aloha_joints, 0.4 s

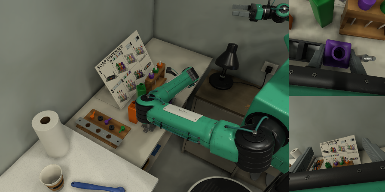R joints 58 110 -55 134 -25 0 -42, 499 -388 531, 89 46 -7, 43 -87 -22, 110. L joints 75 7 -102 90 -141 83 104, 622 -55 125, 57 12 -81, 21 -98 0, 50. Torso joints 795. Base. Camera 50 748 1136, 46 -50 -74, -73 -68 1
[1.305, 0.124, -1.775, 1.563, -2.462, 1.455, 1.818, 0.45, 1.013, 1.920, -0.958, 2.345, -0.432, 0.001, -0.734, 1.00, 0.795, 0.000, 0.000, 0.000]

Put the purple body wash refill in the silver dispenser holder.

[1.291, 0.121, -1.784, 1.550, -2.476, 1.443, 1.821, 0.36, 1.013, 1.920, -0.958, 2.345, -0.433, 0.000, -0.735, 1.00, 0.796, 0.000, 0.000, 0.000]
